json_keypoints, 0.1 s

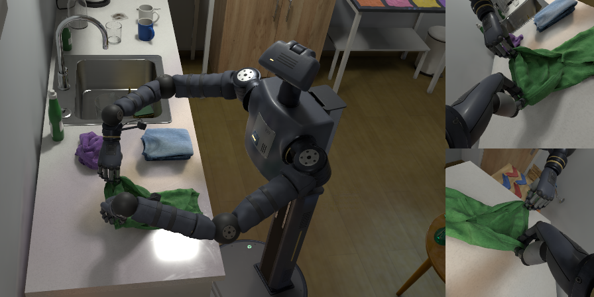R 595 -141 108, 0 1 -100, 35 94 1, 0, tips 16 45 122, 21 59 126, 3 57 125, -13 53 122, -28 54 110. L 634 48 103, 0 0 -100, -2 100 0, 0, tips 17 -45 121, 21 -59 125, 4 -57 124, -12 -54 122, -27 -56 109. Base. Camera 917 1126 1434, -37 -65 -66, -91 41 11
{"right": {"points": [595.3, -142.3, 227.6, 591.5, -150.8, 107.5, 598.5, -132.1, 107.6], "thumb": [16.1, 44.6, 121.6], "index": [21.1, 59.2, 125.5], "middle": [3.4, 57.3, 125.0], "ring": [-12.8, 52.7, 121.7], "little": [-28.0, 54.4, 109.7]}, "left": {"points": [634.0, 47.7, 222.5, 633.3, 57.9, 102.5, 633.8, 37.9, 102.5], "thumb": [17.1, -44.6, 121.3], "index": [21.2, -59.0, 125.3], "middle": [4.4, -56.8, 124.1], "ring": [-12.2, -53.6, 121.8], "little": [-27.5, -55.5, 109.4]}, "base": [0.0, 0.0, 0.000]}

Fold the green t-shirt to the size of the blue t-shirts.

{"right": {"points": [595.6, -150.0, 231.4, 591.8, -158.8, 111.3, 598.5, -139.9, 111.4], "thumb": [17.0, 58.6, 115.5], "index": [20.3, 46.2, 120.5], "middle": [4.3, 51.9, 122.8], "ring": [-12.8, 52.6, 121.7], "little": [-27.9, 54.3, 109.7]}, "left": {"points": [635.0, 48.2, 228.3, 634.4, 58.4, 108.3, 634.7, 38.4, 108.3], "thumb": [17.6, -57.6, 115.3], "index": [20.4, -47.1, 121.0], "middle": [3.9, -53.4, 123.0], "little": [-27.4, -55.5, 109.4]}}
